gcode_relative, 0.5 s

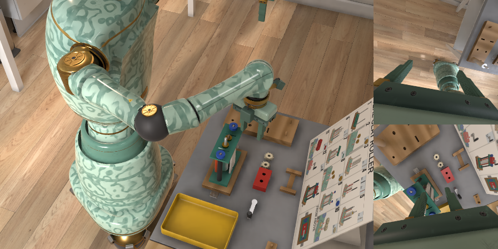R 584 -165 187, 1 -2 -100, 95 -32 2, 45. L 489 296 270, 0 0 -100, 0 -100 0, 110. Base. Camera 769 -1088 1280, -25 61 -75, 93 37 -2

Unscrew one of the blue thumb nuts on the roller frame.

T1 G91 G1 X-54.2 Y-70.8 Z9.6 A0.1 B-0.2 C-24.6 S45.1
